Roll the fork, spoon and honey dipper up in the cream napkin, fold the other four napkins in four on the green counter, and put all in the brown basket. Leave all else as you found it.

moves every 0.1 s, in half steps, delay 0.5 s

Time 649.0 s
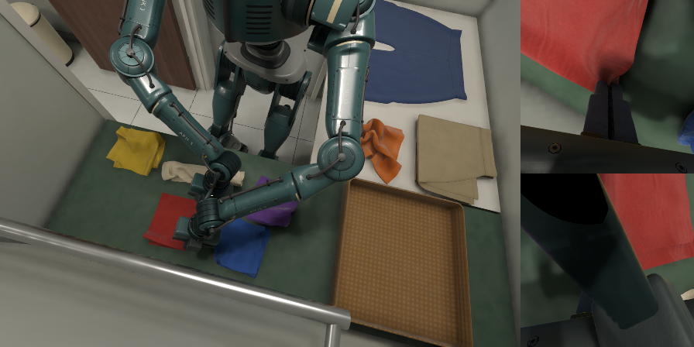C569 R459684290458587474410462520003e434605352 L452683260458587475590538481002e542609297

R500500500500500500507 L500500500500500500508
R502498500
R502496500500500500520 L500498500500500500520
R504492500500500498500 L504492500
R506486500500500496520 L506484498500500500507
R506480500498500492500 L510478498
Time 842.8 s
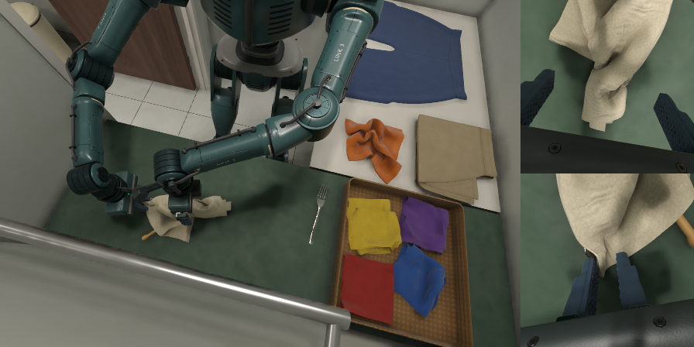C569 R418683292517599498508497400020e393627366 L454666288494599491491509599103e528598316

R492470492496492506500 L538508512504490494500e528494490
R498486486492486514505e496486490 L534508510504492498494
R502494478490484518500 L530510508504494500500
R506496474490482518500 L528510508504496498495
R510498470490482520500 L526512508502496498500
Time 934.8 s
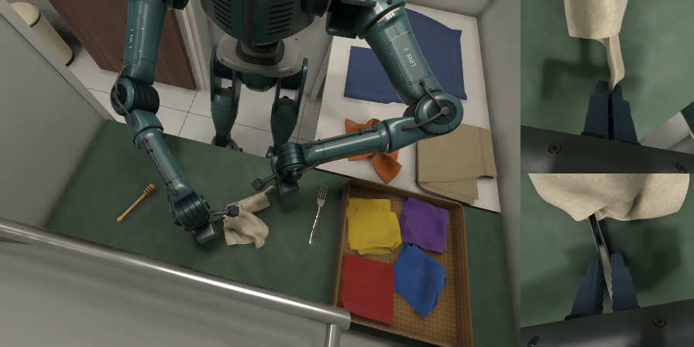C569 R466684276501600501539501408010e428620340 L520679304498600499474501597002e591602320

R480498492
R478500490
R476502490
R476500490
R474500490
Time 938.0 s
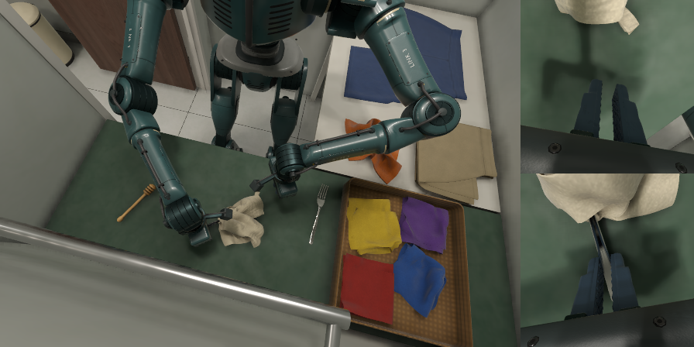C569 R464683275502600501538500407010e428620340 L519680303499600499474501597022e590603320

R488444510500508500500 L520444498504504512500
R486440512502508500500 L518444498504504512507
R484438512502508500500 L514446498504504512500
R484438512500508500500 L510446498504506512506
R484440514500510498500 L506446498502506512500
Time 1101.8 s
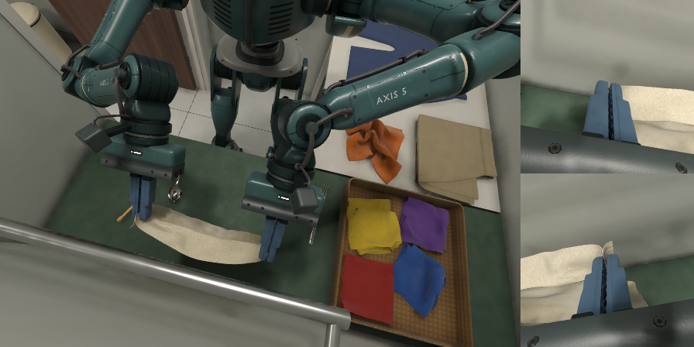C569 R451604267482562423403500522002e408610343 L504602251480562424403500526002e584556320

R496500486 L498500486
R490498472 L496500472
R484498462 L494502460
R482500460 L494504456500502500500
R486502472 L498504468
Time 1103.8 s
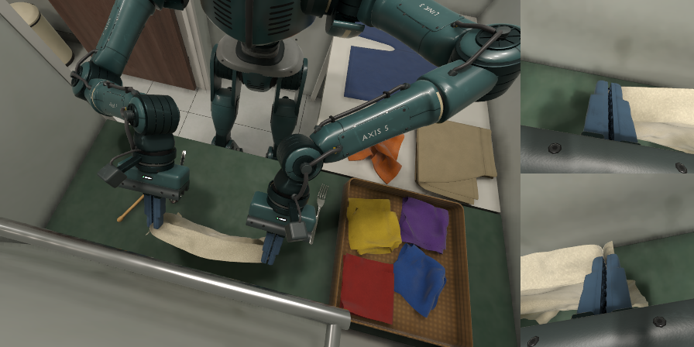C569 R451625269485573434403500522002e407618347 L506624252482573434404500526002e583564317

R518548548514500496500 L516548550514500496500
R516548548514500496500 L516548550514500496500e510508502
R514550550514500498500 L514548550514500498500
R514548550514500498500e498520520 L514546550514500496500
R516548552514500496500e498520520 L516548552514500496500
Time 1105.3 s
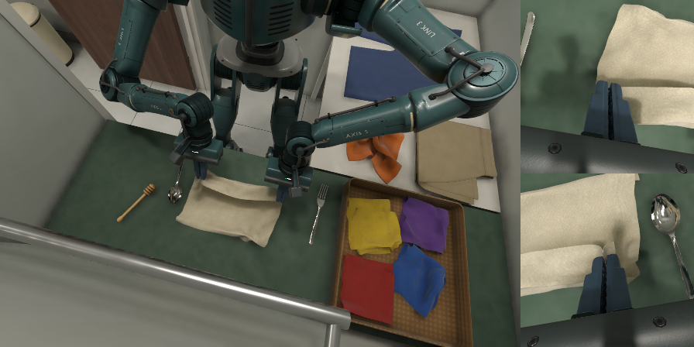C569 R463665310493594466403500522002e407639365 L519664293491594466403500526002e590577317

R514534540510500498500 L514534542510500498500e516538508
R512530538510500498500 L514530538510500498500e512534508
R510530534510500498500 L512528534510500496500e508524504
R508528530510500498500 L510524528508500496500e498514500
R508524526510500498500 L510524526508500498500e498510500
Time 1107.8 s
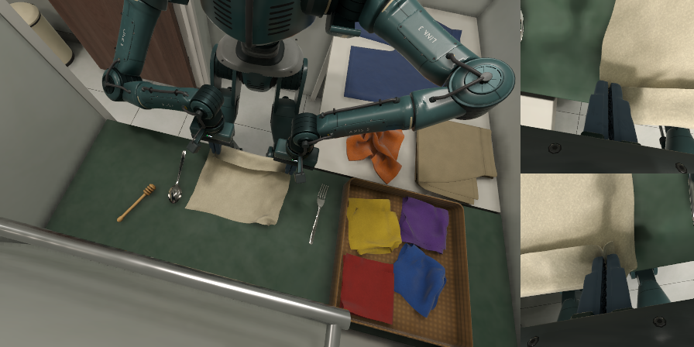C569 R471667331498600492403499523002e407636363 L527666314498600492403500526002e596579320

R500428490498500502500e490418460 L498428488496500500500
R500430490496500502500e492416466 L500432488496500502500
R500432490494500502500e490416474 L500434490494500502500
R498432490494500502500e492414480 L498434490494500502500
R500434492494500500500e490412488 L498434490494500500500
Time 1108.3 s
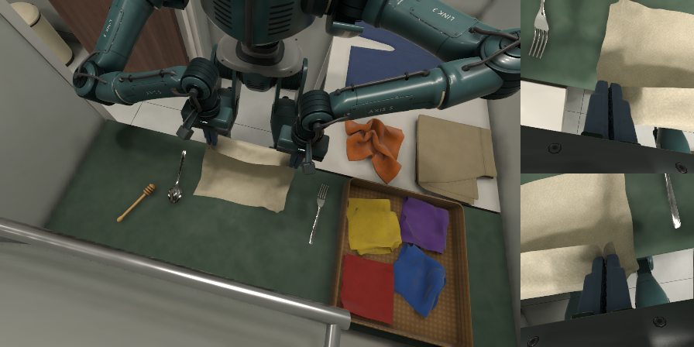C569 R471646328498599490403500522002e404617349 L526645310498599490403501526002e599568324

R500436492494500500500e490412494 L498436490494500500500
R500434492494500502500e496410498 L498436492494500502500e500486508
R500436492494500502500e498412502 L498436492494500502500e506478516
R500438492494500502500e498414510 L500438490492500502500e500472516
R500444494494500502500e498428512 L498444492e500476512
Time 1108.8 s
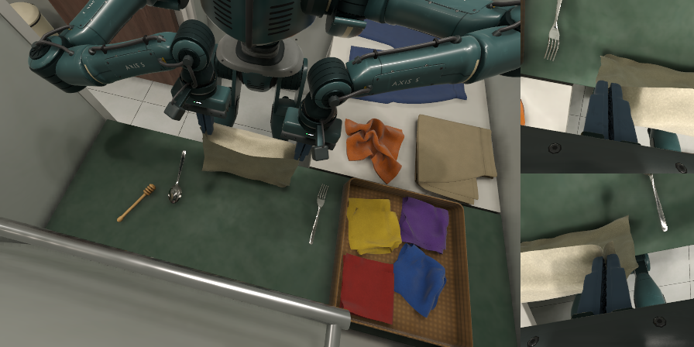C569 R470627325496599485403500522002e401593342 L526626308496599485403501526002e602561328

R500452494494500500500e500438514 L498452494496500502500
R500464496496500500500e500454512 L500466496496500502500
R500476498e500468510 L500476496496500500500
R500488498 L500488498
L500496500
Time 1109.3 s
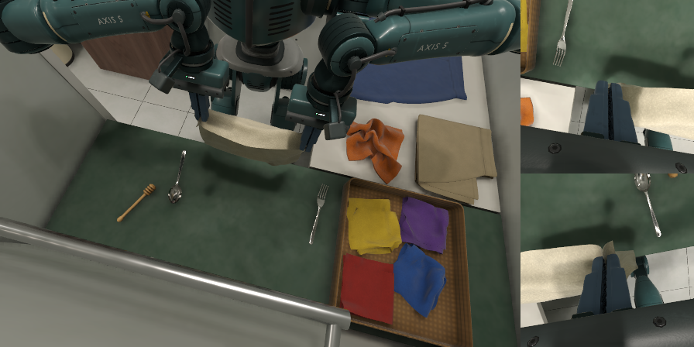C569 R470610323494598479403499523002e401570343 L526609306495598479403501526002e602554332

hold
R500500500
hold
hold
hold
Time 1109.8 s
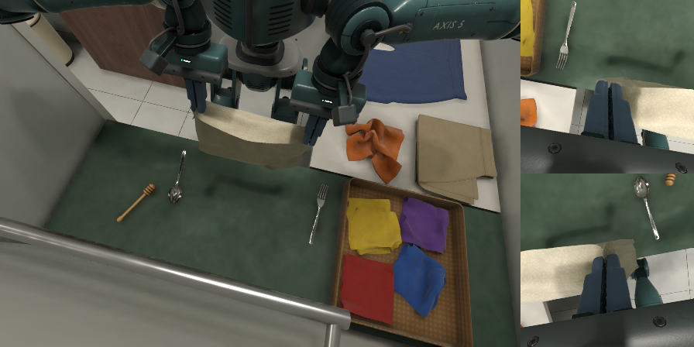C569 R470604322494597477403500522002e401563346 L526603305494597476403501526002e602552333

hold
hold
hold
hold
hold
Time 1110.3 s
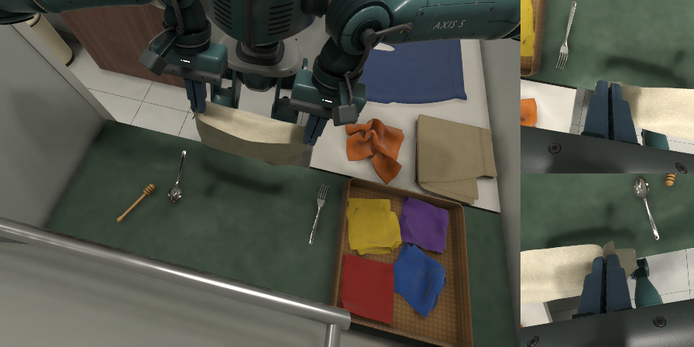C569 R470604322494597477403500523002e401563346 L526603305494597476403501526002e602552333

hold
hold
hold
hold
hold
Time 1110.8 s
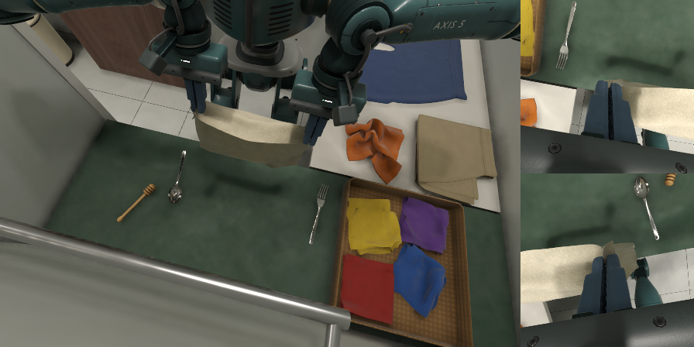C569 R470604322494597477403500523002e401563346 L526603305494597476403501526002e602552333

hold
hold
hold
hold
hold
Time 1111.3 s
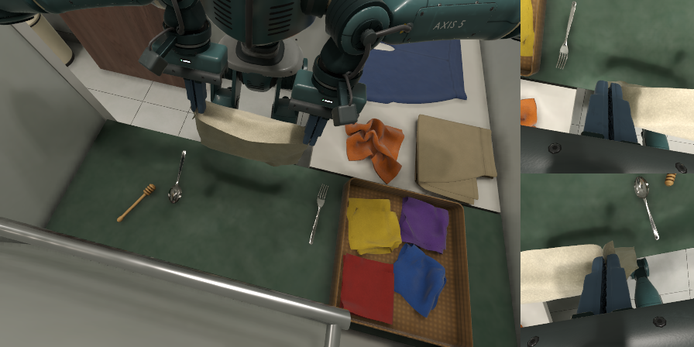C569 R470604322494597477403500523002e401563346 L526603305494597476403501526002e602552333

hold
R498508500498500500500 L500508500
R498518500 L498518500
R496528500 L498528500
R494534498 L498536498
R494538496 L498540498500500502500
R494540496 L496540496
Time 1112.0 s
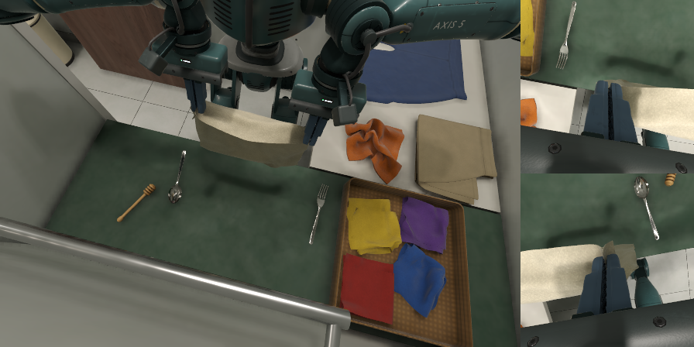C569 R470604322494597477403500522002e400563346 L526603305494597476403501526002e602553333

R494540494 L496540494
R494540490 L494540492
R490540482 L492540484e488510486
R488540474 L488540474e484508484
R486542466 L486540466
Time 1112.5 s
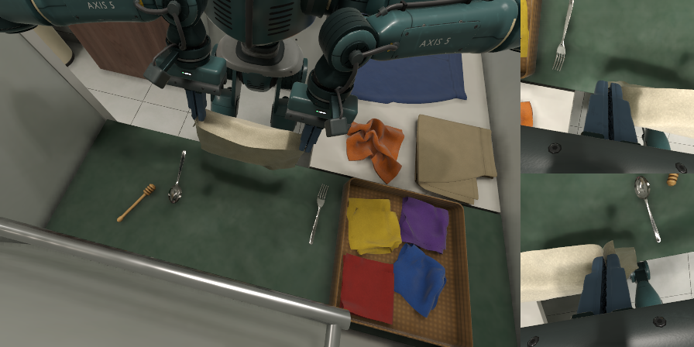C569 R469613322494597476403500522002e398568345 L525612305494597477403500526002e602556331

R486542462 L486542464
R486542462 L486544462
R486542462 L486544462
R486544460 L486544460
R486544456 L486546458
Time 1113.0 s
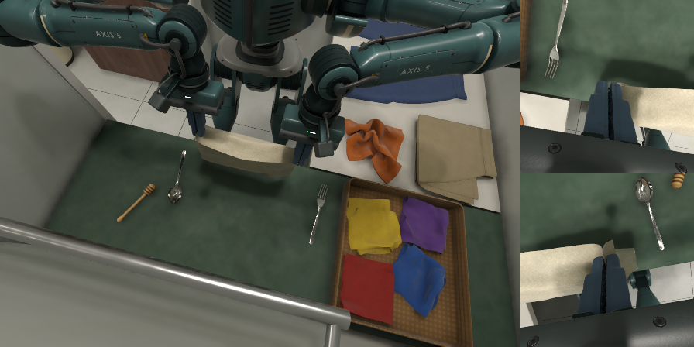C569 R467624317494597476403500523002e396575346 L523623300494597477403500526002e599560326

R486546454e500520498 L486548458
R486548454e502516496 L484548456
R484546454 L484546454e466520480
R484546454 L486546454
R486546454 L486548456
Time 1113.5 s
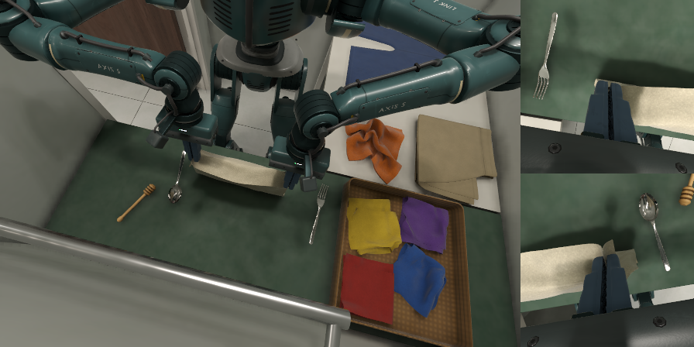C569 R463636306494597476403500523002e396582345 L519635289494597477403500526002e592566321

R488548454 L486550456
R488548454 L486548454
R486550454 L486548452
R486548454 L488550454
R486548454 L488550454
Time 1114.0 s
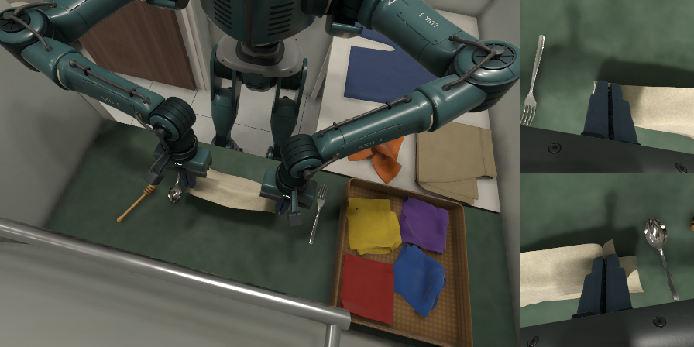C569 R458649294494597477403500523002e398588344 L515648277494597477403500526002e584573315

R486548456 L488548456e460530490
R486546458498500500500e522518490 L486544460
R490542462 L488540464
R490536464 L490540466
R492538470 L492540468500500500500
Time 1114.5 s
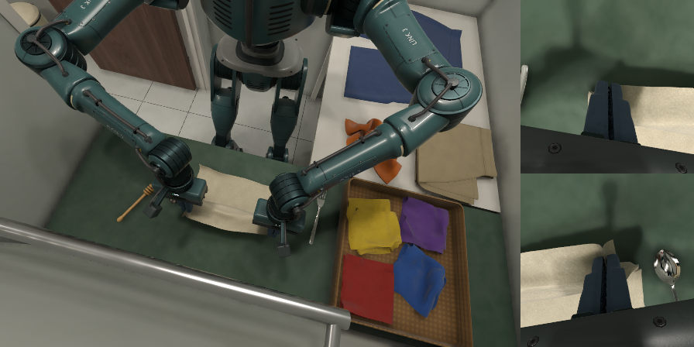C569 R455663281494597477403500523002e403595341 L511662264494597477403500526002e574583312

R492536470502500500500 L492536470
R492532474 L492530474502500500500
R492528476502500498500 L494528476
R494524478 L494526478
R494522480 L494522480500500498500
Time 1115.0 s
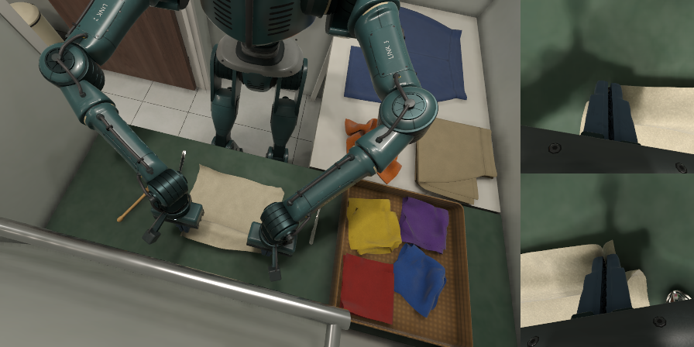C569 R451675270494597476403500523002e410601339 L508674254494597477403500526002e564592310

R496518484502500500500 L496518482502502498500
R496514488 L496514486
R498508490 L498508490
R498504492 L500506494
hold
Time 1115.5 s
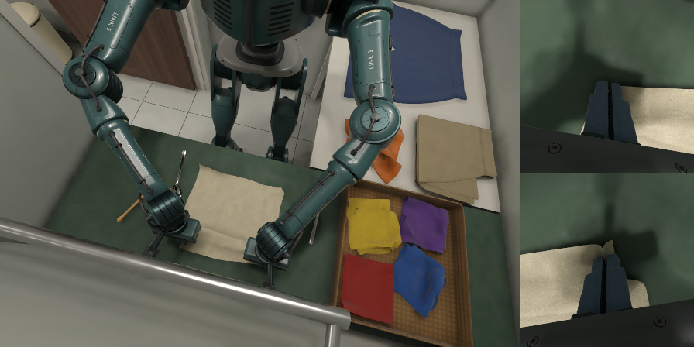C569 R450683264495597478403500522002e417606337 L506682247494597479403499526002e554600311

L498500500
hold
hold
hold
R498502500500500500507 L502502498500500500510
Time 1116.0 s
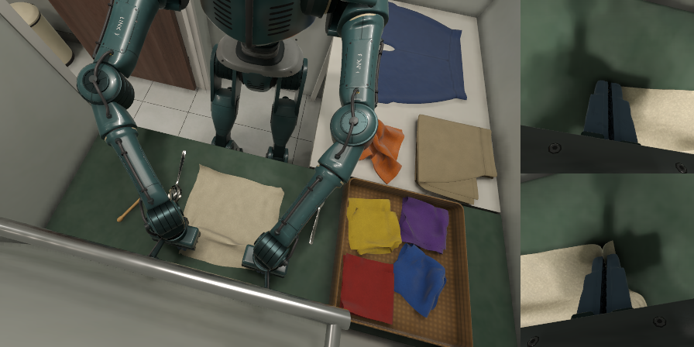C569 R449686261495598479403500522002e421607336 L506685244494598480404500526002e549604312

R494504500500500500523 L504502496500500500524
R492504500 L506502496
R492500500500500500512 L506502496500500500513
R494496502 L506498498
R496490502500500500503 L504490500
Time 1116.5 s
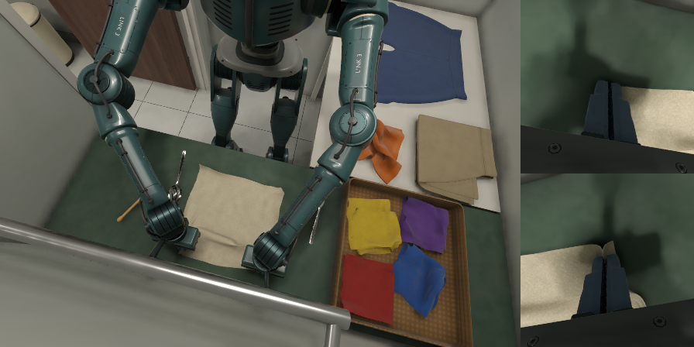C569 R449686261495598479403500522008e421607336 L506685244494598480404500526006e549604312

R498480504 L506478500
R498470504 L506472502500500500505
R498466504 L506468504
R500468506 L502468504
R500474504 L502472502
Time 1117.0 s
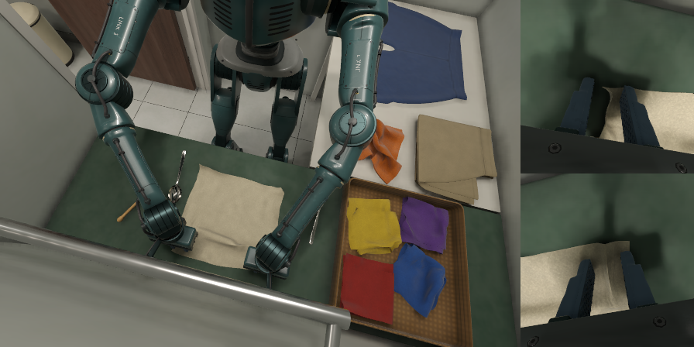C569 R447685261495598479403500522032e419607337 L507685243494598480404500526028e550603312

R500480504500500500503e494484496 L502480504
R502490502 L502488502
hold
hold
hold
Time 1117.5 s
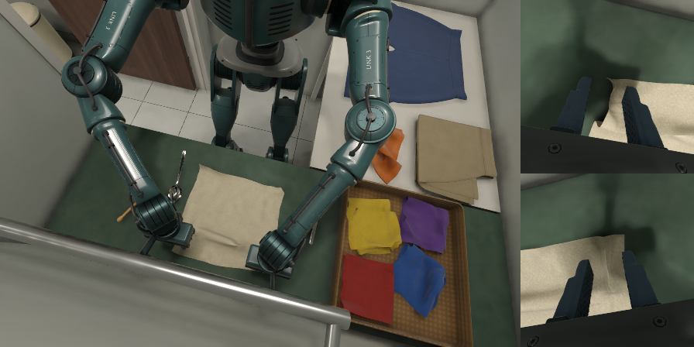C569 R446677262495598479403500522032e414603337 L508677244494598479404500526033e555598311

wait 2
Re500510502
Re500528508
Re502540512
Re506544512
Re510544510
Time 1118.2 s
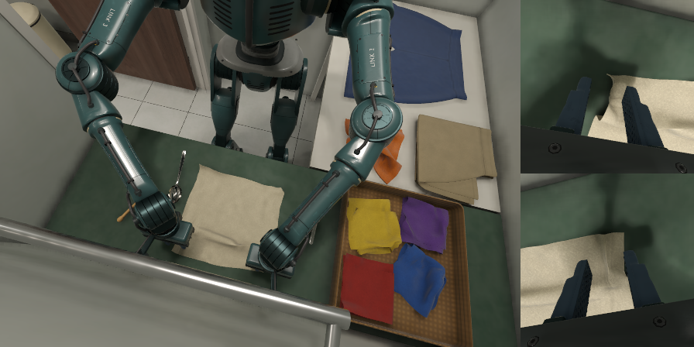C569 R447676263495598479403500523035e414601337 L508675244494598480404500526033e556597311

Re512544512
R502500500e516542512
Re520542512
Re524540512
Re528538512
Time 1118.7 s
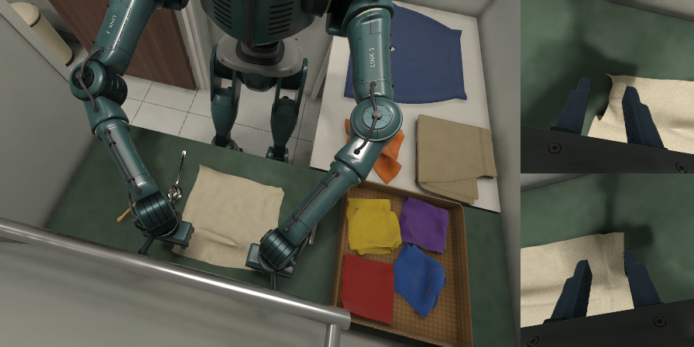C569 R446676263495598479403500523035e415611340 L508675244494598480404500526033e556597311

R500500500500500500500e530536512
Re532534510
Re534532510
Re538528510
Re540524508
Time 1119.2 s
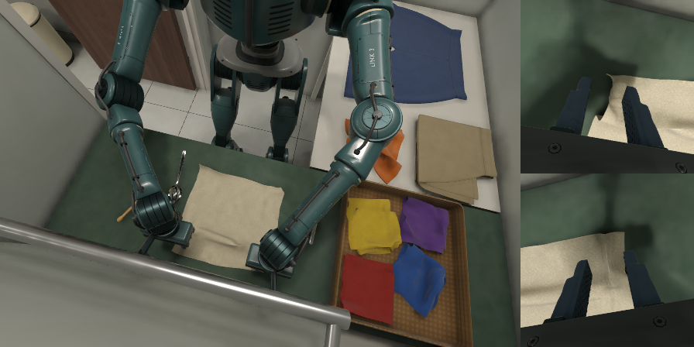C569 R447676263495598479403500523035e421622343 L508675244494598480404500526033e556597311

Re542522508
Re542518506
R500500500
hold
hold
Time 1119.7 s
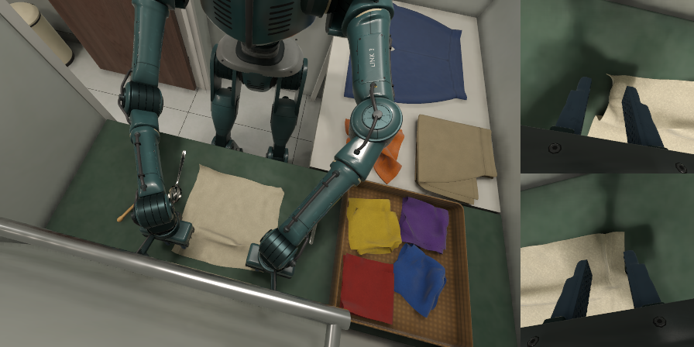C569 R447676263495598479403500522035e430630346 L508675244494598479404500526033e556597311

hold
R498494512502498500500 L512494508502500500500
R496488528504496500500 L526488516504500498500e532478498
R494482546506494498500 L544480524506500498500
R493478556508494498500 L552476530508502498500
R491480562508494498500 L558478533508502498500
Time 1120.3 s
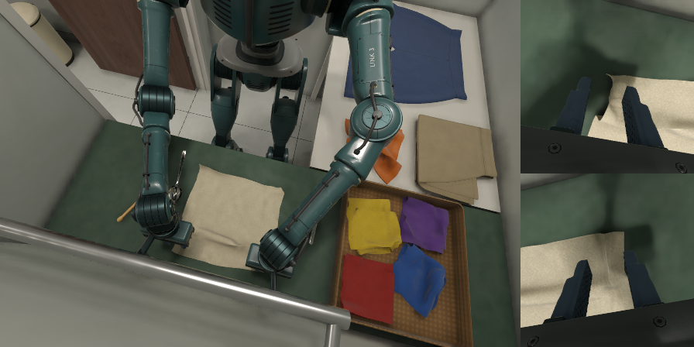C569 R446676263495598479403500523035e436633347 L508675244494598480404500526033e556597311

R491484564508492500500 L556482537508502498500
R493490564508492500500 L554486537508502498500
R491494564510494498500 L552492540508502498500
R491498566510494498500 L550496540508502498500e546484512
R491500566508494500500 L550500542508502498500
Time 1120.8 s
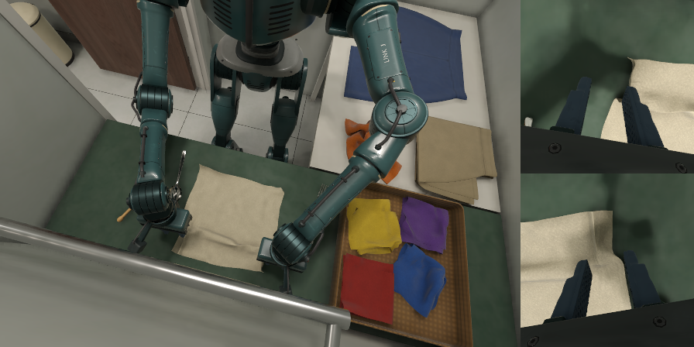C569 R445671273497599483402500518035e431639353 L518671250496599484404500527033e570590311

R493504566508494500500e470518538 L548504544508502498500
R493508564508496498500e444506537 L546506542508500498500
R491512566508496498500e434498539 L544510544508500498500
R491514568508496500500e442498541 L542512546508502498500
R495514562508496500500e456500538 L540514542508502498500
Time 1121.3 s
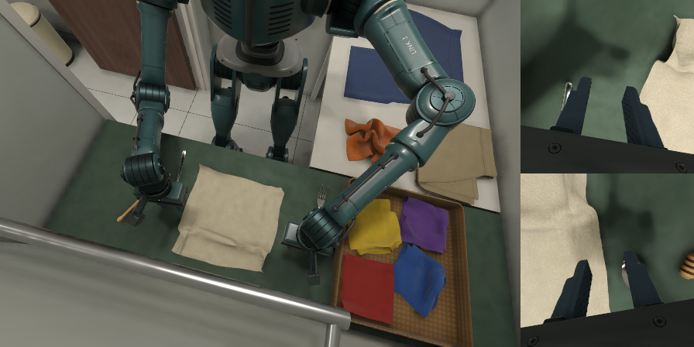C569 R443669291499600490401500512035e426646363 L532668261497600491404500529033e586586315

R494514552506496498500e468502534 L534514536506500498500
R496512538506496498500e476500528 L524512528504500498500
R496510528e482498518 L516510520
R498506514e488498510 L508506510502500498500
L502502504
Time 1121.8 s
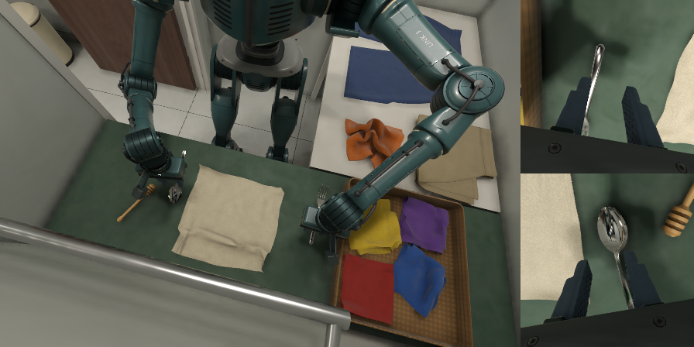C569 R440672309499600497400499507035e411646374 L545670273499600498405499530033e597585321

R500500500
hold
R500502500 L500502500
R500510500 L500510502
R498518500500500500497e488494504 L500518506500502502497
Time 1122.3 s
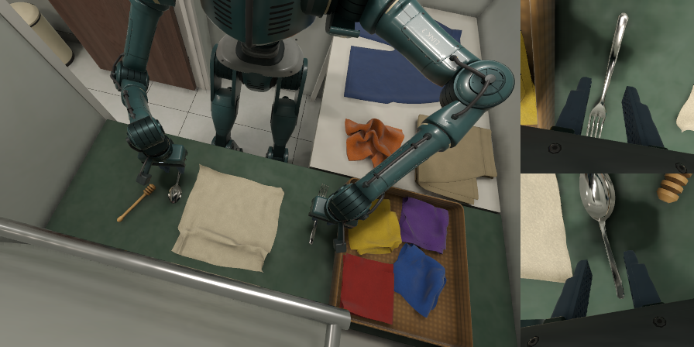C569 R439674317500600500400500505035e407646378 L549673278500600500405500530033e600585323

R496528500500502500500e478490506 L502528510
R496536500e478488506 L504536514
R498538502e488496508 L502538514
R498532502500502500500 L500532512498502500500
R498524502 L502524508
R498516500 L502516506
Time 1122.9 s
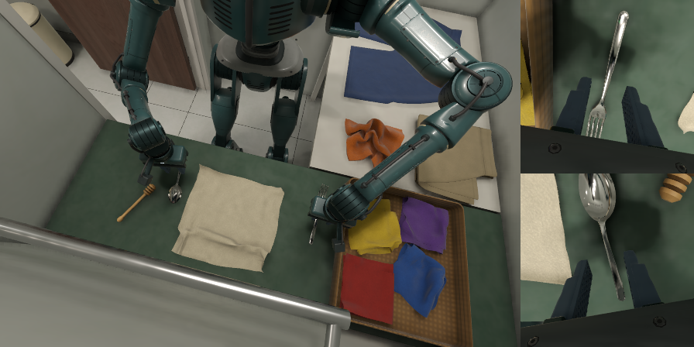C569 R439677317500600500400500505032e405645379 L550676279500600501405500531031e600587323

L500508502
R500502500
R500500500 L500500500
hold
hold
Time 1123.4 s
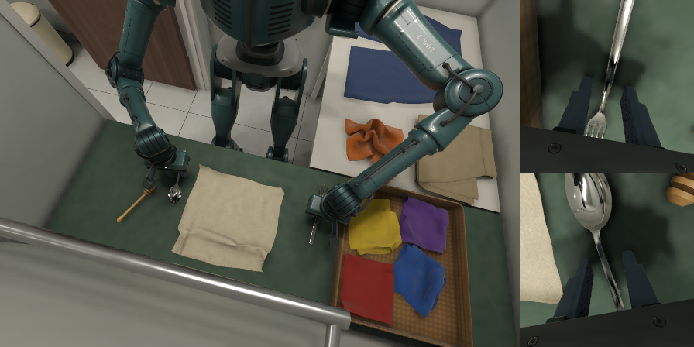C569 R438685317500600500400500507032e403645381 L550684282500600500405500532030e600591323

R500502500 L500502500
R500504500 L500504500
R500506500 L500504500
L500504500
R500504500 L500506500
R500506500 L500506500
R500506500 L500504500
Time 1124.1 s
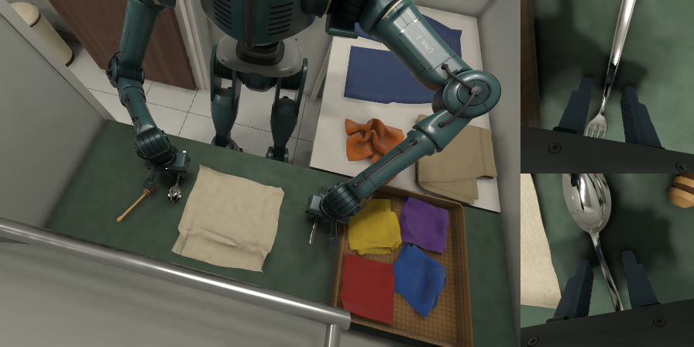C569 R438686317500600500400500507032e404645382 L550685282500600500405500532030e600591323

R500504500 L500504500
R500504500 L500504498
R500504500 L500504498
R500498500 L500500500
hold
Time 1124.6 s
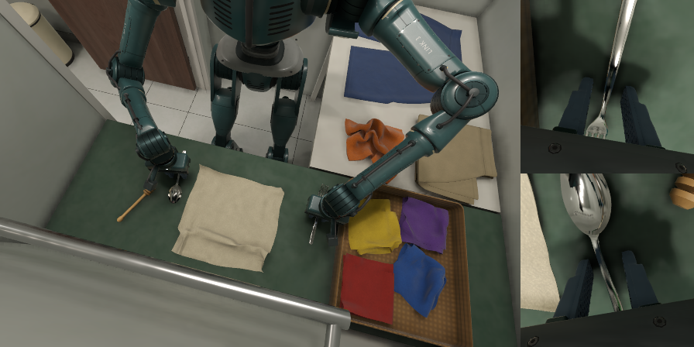C569 R438688317500600500400500507032e404646382 L550686282500600500405500532030e600592323

hold
R500500500
hold
hold
R500500500500500500468 L500500498500500500469
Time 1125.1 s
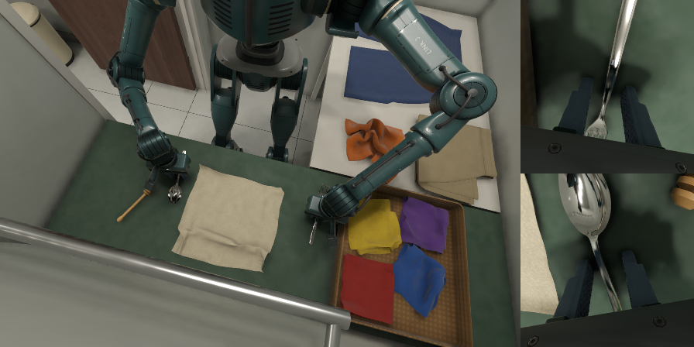C569 R438688317500600500400500507032e404646382 L550687282500600500405500532030e600592323

hold
hold
hold
hold
hold
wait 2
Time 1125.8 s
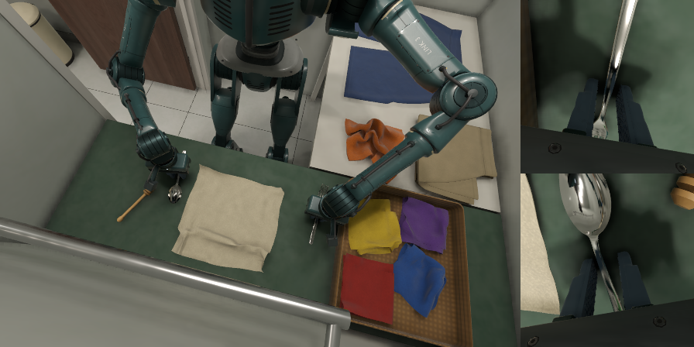C569 R438688317500600500400500507015e404646382 L550687282500600500405500532012e599592323

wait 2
R500490500 L500488500
R502480498500498500500 L498476500
R504468496500494500500 L496466502
R506462496500492500500e490484482 L494460502
R506466496500490500500e484480478 L492460500502502500500
R508476494500486502500e486480478 L492468502502506500500
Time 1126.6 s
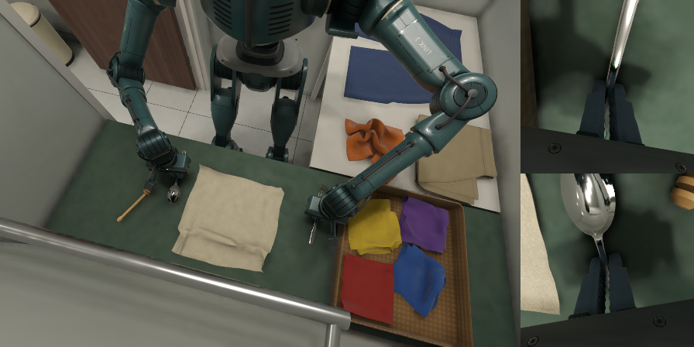C569 R438687317500600500400500507006e404646382 L550686282500600500405500532007e600591323

R514482490500480500500e488478476 L490474502500512500500
R518484488500474500500e488474472 L488476502500518500500
R522486486500470500500e496480470 L484478502500520500500
R526488482500470500500e506486470 L484478502500520500500
R532488480500470500500e508482464 L482480502502518500500
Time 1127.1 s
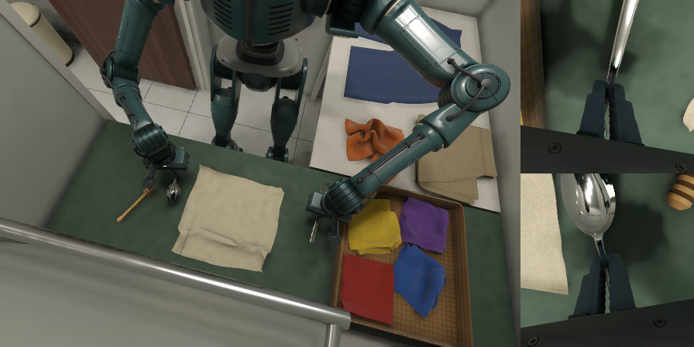C569 R440679316499600500400499498006e401642377 L548676282500600500406500534007e601587324

R534488478500470500500e506476460 L482480502502518500500
R536490476500470500500e514482462 L480482500500520500500
R538492476498472500500e522490466 L480486500500520500500
R540494478498470500500 L482488502500518500500
R538494478500470500500 L484490500500518500500
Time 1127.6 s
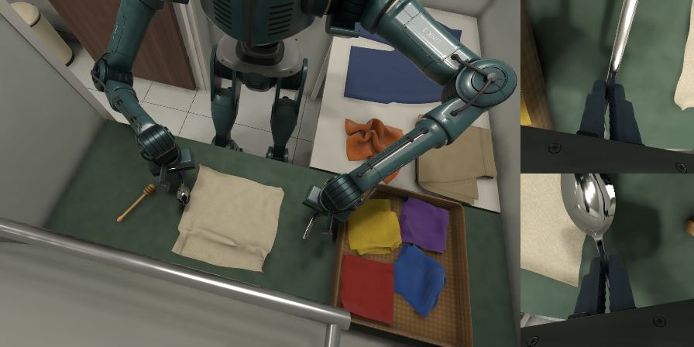C569 R446675312499600500404500472006e401636368 L544670283500600500413500550007e600585323

R536494478500472500500 L484492500500520500500
R536496480500470500500 L484494500500520500500
R534498482500472500500 L486496500500522500500
R532500482500474500500 L488498498500524500500
R534502482498474500500 L488498498500526500500
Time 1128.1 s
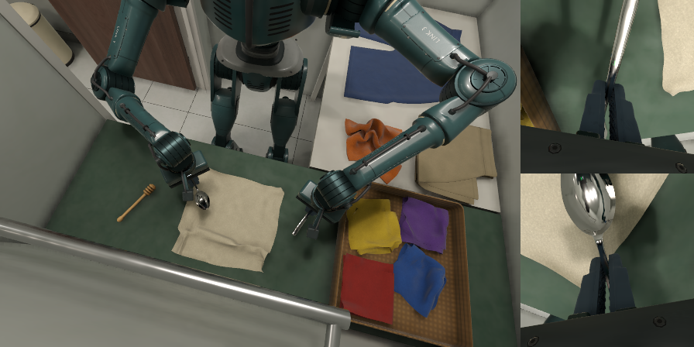C569 R457673305499600500416499446006e407633359 L539666283500600500424500565007e598583321

R534504484498474500500 L490500498500528502500e490496494
R536506482500474500500 L490500498500530502500
R538508482500476500500 L492500496500530500500
R536510482500476500500 L492500496500530500500
R534510482500474500500 L490500496500528500500
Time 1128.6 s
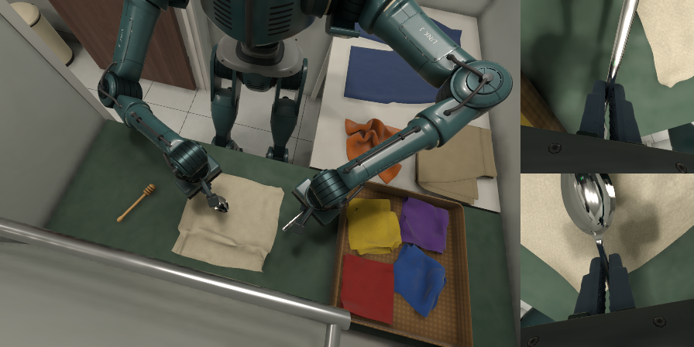C569 R466673300499600500433500426006e414630352 L536665283500600500440500580007e595583320

R532512486500474498500 L492500498500528500500
R530512488498476500500 L492500498500530500500
R524514488498476500500 L492500496500530500500
R520514490500476500500 L492500496500530500500
R514516494500478500500 L492500496500530500500
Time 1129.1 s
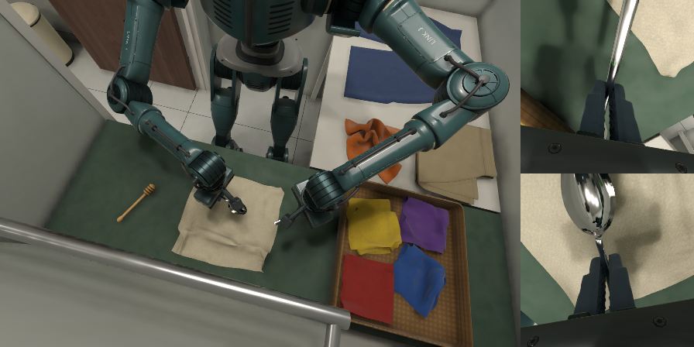C569 R476676295499600500452500412006e422628347 L533665282500600500464500593007e593583319

R510514496500484500500 L494500496500530500500
R506516498500490500500 L494500496500528500500e494498496
R504520498 L494502498500528500500
R502522500 L494504498500526500500
R502518500 L496504498500522500500
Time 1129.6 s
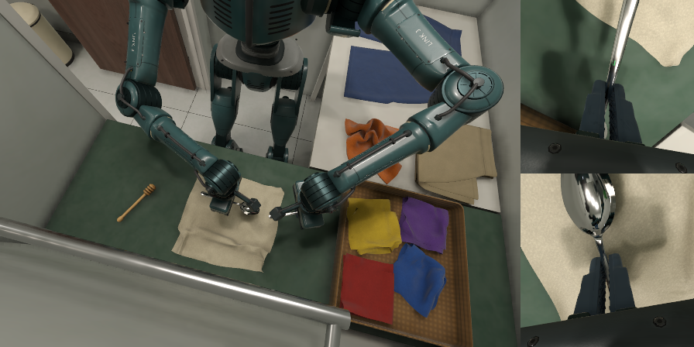C569 R482680293500600500473500404006e428627344 L531666281500600500492500600007e591584318

R502514500 L498504498500518500500
R500510500 L498502498500512500500
L498500498500506500500
hold
hold
